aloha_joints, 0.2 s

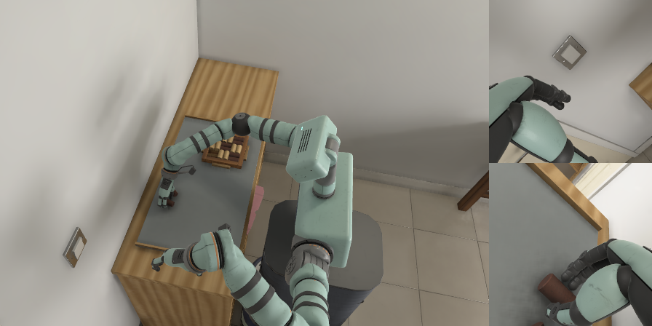R joints 78 39 -69 67 119 -61 -27, 599 -65 28, 0 0 -100, 24 97 0, 28, tips 13 19 105, 18 60 105, 4 59 106. L joints 30 125 18 103 147 -98 59, 404 354 455, 0 0 -100, -100 0 0, 81, tips 13 10 103, 18 -89 104, 3 -90 105. Torso joints 205. Base. Camera 242 696 1367, 6 -60 -80, -98 -18 7
[0.516, 2.175, 0.320, 1.794, 2.564, -1.714, 1.030, 1.00, 0.013, 0.010, 0.103, 0.018, -0.089, 0.104, 0.003, -0.090, 0.105, 1.353, 0.680, -1.198, 1.171, 2.085, -1.059, -0.473, 0.35, 0.013, 0.019, 0.105, 0.018, 0.060, 0.105, 0.004, 0.059, 0.106, 0.205, 0.000, 0.000, 0.000]

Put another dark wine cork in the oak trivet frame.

[0.516, 2.174, 0.320, 1.794, 2.564, -1.714, 1.031, 1.00, 0.013, 0.010, 0.103, 0.018, -0.089, 0.104, 0.003, -0.090, 0.105, 1.349, 0.678, -1.199, 1.169, 2.080, -1.056, -0.475, 0.22, 0.013, 0.025, 0.105, 0.018, 0.055, 0.105, 0.004, 0.053, 0.106, 0.205, 0.000, 0.000, 0.000]
